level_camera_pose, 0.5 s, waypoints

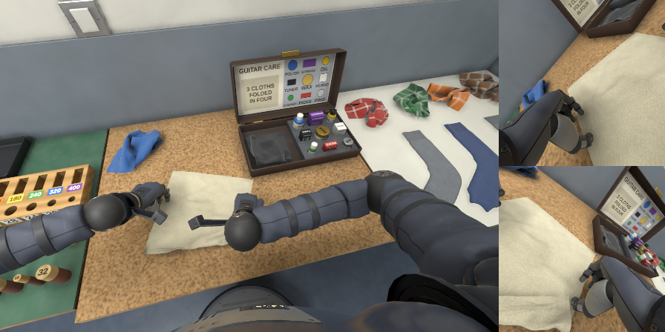R -20 612 246, -1 100 0, 8 0 100, 20, tips 15 23 124, 15 71 125, 7 44 74, -10 40 66, -21 39 59. L -260 612 279, 0 100 0, -17 0 -99, 25, tips 15 -19 124, 15 -74 125, 7 -44 74, -10 -41 66, -21 -39 59. Base. Head -8 55. Camera 627, 0 82 58, 100 0 0
R495653311499600500508500600020t500500500i500500500m500500500r500500500l500500500 L435653320500600500483500401025t500500500i500500500m500500500r500500500l500500500 B500500500 E500500

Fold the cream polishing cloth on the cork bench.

R496654311500600500508500600000t502526493i503474493m500500496r500500496l501500497 L435653320500600500482500402000t502472493i503526493m500500497r500500496l501500497 E499500
